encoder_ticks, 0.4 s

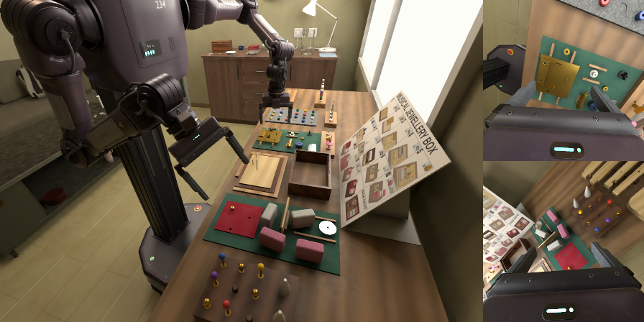R joints -15 4 -9 138 9 -88 28, 439 -182 230, 56 7 -82, -36 -88 -32, 110. L joints 72 83 -101 114 -64 -14 52, 335 376 89, 0 0 -100, 91 40 0, 110. Torso joints 781. Base. Camera 674 -489 550, -42 69 -59, 87 49 -5
1872,2096,1945,3621,2150,1050,2372,110,2864,2992,895,3347,1324,1893,2641,110,781,0,0,2048

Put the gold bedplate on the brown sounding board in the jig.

1872,2096,1945,3620,2150,1050,2372,110,2821,2981,869,3363,1384,1849,2503,110,781,0,0,2048
